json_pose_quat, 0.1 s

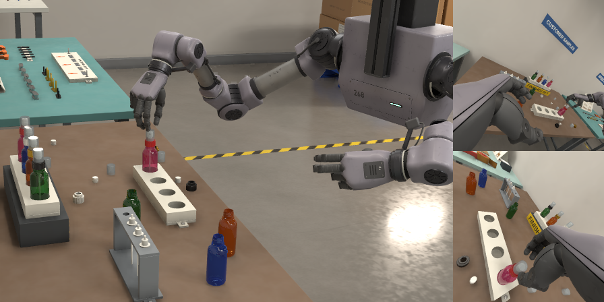R 531 -408 169, 0 0 -100, 94 34 0, 34, tips 15 22 124, 23 73 126, 5 71 125, -11 40 66, -27 38 59. L 502 203 251, -26 -90 -34, -96 27 0, 62, tips 15 -9 125, 24 -85 125, 5 -86 125, -11 -40 66, -27 -37 60. Base. Camera 1640 1089 787, -64 -69 -35, -74 67 5
{"right": {"position": [0.531, -0.408, 0.169], "rotation": [0.000, 0.573, 0.819, 0.003], "gripper": 0.034, "thumb": [0.015, 0.022, 0.124], "index": [0.023, 0.073, 0.126], "middle": [0.005, 0.071, 0.125], "ring": [-0.011, 0.040, 0.066], "little": [-0.027, 0.038, 0.059]}, "left": {"position": [0.502, 0.203, 0.251], "rotation": [0.459, 0.494, -0.653, 0.345], "gripper": 0.062, "thumb": [0.015, -0.009, 0.125], "index": [0.024, -0.085, 0.125], "middle": [0.005, -0.086, 0.125], "ring": [-0.011, -0.040, 0.066], "little": [-0.027, -0.037, 0.060]}, "base": [0.000, 0.000, 0.000]}

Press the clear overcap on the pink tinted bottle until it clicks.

{"right": {"position": [0.532, -0.408, 0.154], "rotation": [0.000, 0.574, 0.819, 0.000], "gripper": 0.029, "thumb": [0.015, 0.025, 0.124], "index": [0.022, 0.066, 0.125], "middle": [0.005, 0.067, 0.125], "ring": [-0.012, 0.040, 0.065]}, "left": {"position": [0.501, 0.203, 0.251], "middle": [0.005, -0.085, 0.125], "little": [-0.027, -0.037, 0.059]}}
